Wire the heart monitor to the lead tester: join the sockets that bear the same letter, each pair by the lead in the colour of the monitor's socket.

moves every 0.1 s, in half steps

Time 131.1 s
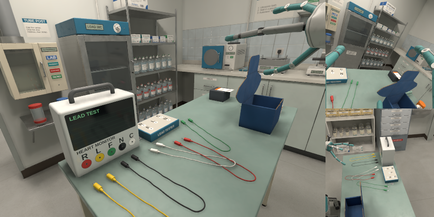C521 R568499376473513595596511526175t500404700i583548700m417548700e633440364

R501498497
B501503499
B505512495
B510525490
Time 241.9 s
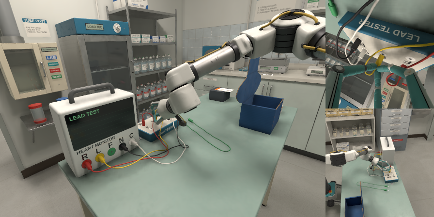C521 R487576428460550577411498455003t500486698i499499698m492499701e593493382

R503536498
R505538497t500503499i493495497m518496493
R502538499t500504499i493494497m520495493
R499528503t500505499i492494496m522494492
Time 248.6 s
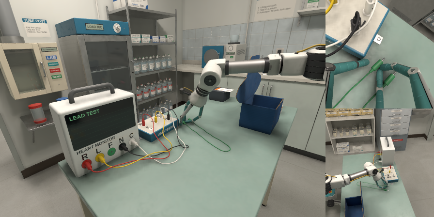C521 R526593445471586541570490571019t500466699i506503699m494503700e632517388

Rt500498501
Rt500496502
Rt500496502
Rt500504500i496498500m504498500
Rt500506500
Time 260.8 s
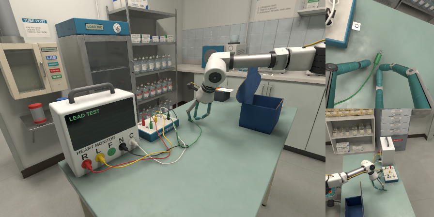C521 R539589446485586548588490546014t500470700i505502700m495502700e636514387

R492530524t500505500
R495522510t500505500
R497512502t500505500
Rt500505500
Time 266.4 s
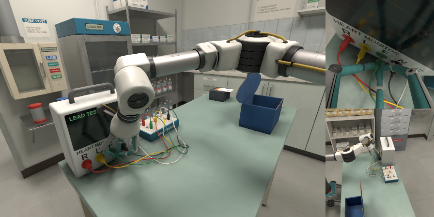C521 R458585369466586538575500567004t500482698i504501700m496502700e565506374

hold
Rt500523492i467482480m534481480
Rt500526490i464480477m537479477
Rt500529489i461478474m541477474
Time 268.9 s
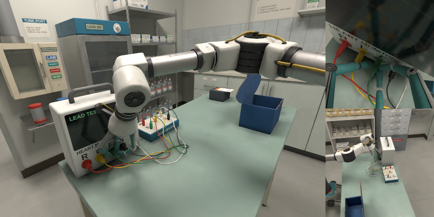C521 R457585371466586538575500567015t500472697i506503700m494503700e564507374

Rt500502502m501500500
R501498497
hold
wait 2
R506500491t500503501i496498500m504498500
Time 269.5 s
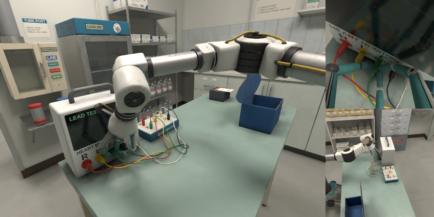C521 R457585371466586538575500567014t500474699i506503700m494503700e564507374

R510502486
R512502485t500504501
Rt500506500i497499499
Rt500506500
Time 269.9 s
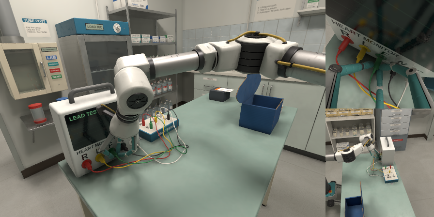C521 R458585369466586538575500567009t500478700i505502701m495503701e565507375

Rt500506498i491496496m509495496
Rt500517493i476487487m524486487
Rt500529488i462479477m537479477
Rt500532486i458477473m541477473
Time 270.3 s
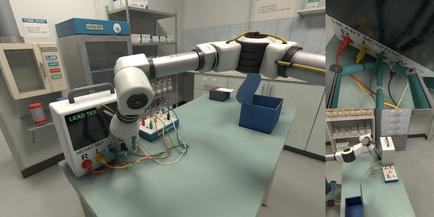C521 R458585369466586538575500567005t500482698i504502700m497502700e565507375

R501498497
R497498502t500530488
R491498508
R488496515
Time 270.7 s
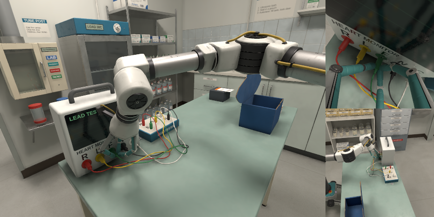C521 R458585370466586538574500567004t500483698i503502699m497503700e564507374

R484496520
R483496522
R482498523
Ri462477475
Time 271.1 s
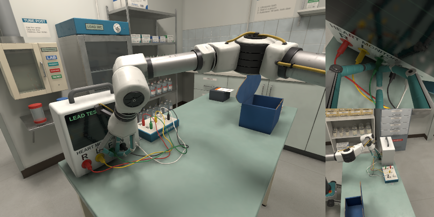C521 R456585371466586537574500567004t500483697i501502698m494502700e564508374

R491498515
R499500506
R505500497
R507500496
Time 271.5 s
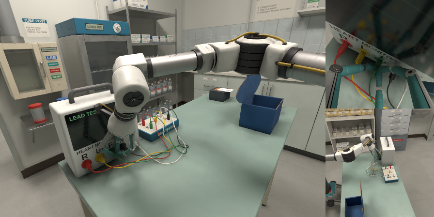C521 R456585371466586538574500567004t500483697i500502698m494502700e564508374

hold
R503500498
hold
hold
Rt500488500i505501501m501501499
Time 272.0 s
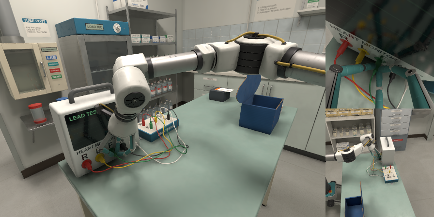C521 R456585371466586538574500567004t500483697i500502698m494502700e564507374

Rt500489499
Rt500489499
Rt500486500i501501500
Rt500491502
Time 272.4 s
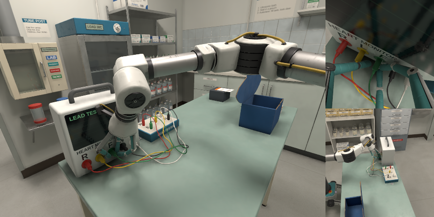C521 R457585371466586538575500567017t500469697i506503700m494503700e564507374

Rt500496503
hold
hold
hold
hold
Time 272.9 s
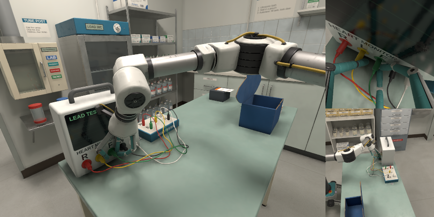C521 R457585371466586538575500567019t500465700i506503700m494503700e564507374

R506476494t500509500i517510500m483510500
R513454487t500503500i522513500m478513500
R527428471t500499500i520512500m480512500
R542412454i515508500
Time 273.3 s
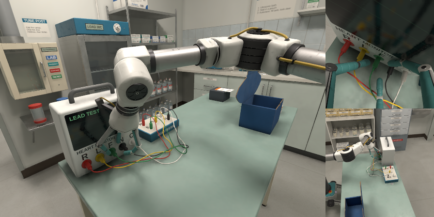C521 R459578369466586538575500567051t500467700i527516699m473516700e566505375

R558402430i508504500e531440500
R569396415i502501500e534434497
R573400411i499499500e531432492
R569408415
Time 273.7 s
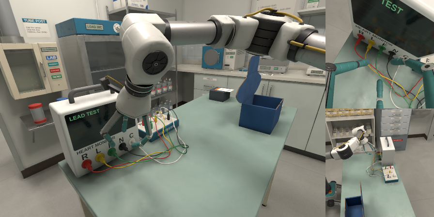C521 R470563356465586538574500567055t500466700i530517699m471517700e571494374

R556426431
R540444448
R525468468
R511484484
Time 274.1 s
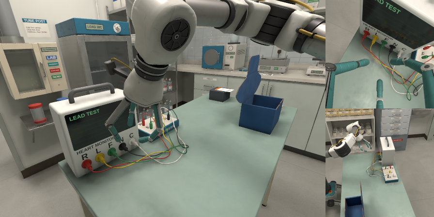C521 R476554349466586538575500567055t500466700i530517699m471517700e573487373

hold
hold
hold
hold
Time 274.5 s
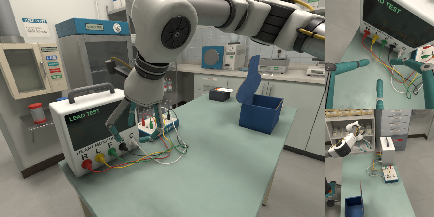C521 R477554348466586538575500567055t500466700i530517699m471517700e573487372

hold
R501498497
hold
hold
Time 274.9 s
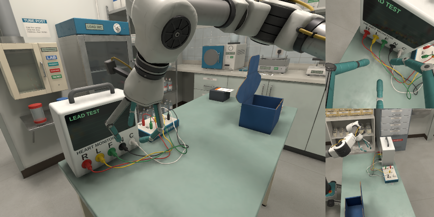C521 R477554348466586538575500567055t500466700i530517699m471517700e573487372

done
